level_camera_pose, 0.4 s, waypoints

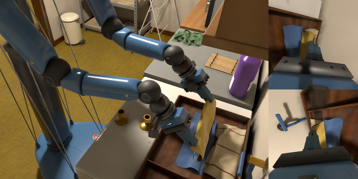R 193 617 430, 66 67 -34, -60 74 31, 2. L 296 616 629, 65 68 -34, 60 -74 -31, 3. Base. Camera 1610, 0 67 74, 100 0 0
R548654357566567466440574531002 L574654407565568466560426469003 B500500500

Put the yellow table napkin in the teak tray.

R555659354566567466441574531003 L581659403566567467560426469004
